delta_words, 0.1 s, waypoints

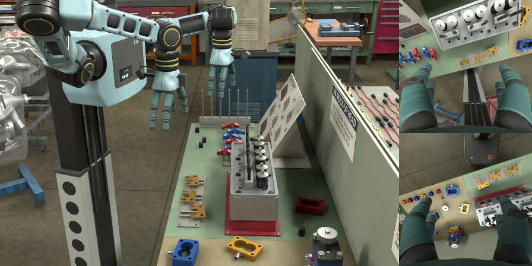R -92 441 1136, -1 100 1, 35 -1 94, 112, tips 19 -66 131, 19 66 131, -19 66 131, -19 -66 131. L 62 448 1401, -1 100 1, -35 0 -94, 112, tips 19 66 131, 19 -66 131, -19 -66 131, -19 66 131. Base. Camera 831, -1 40 92, 100 2 0

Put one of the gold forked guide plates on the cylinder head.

R left 6 up 4 away 4 tipaway 0 L left 6 up 4 away 4 tipaway 0 B527477462
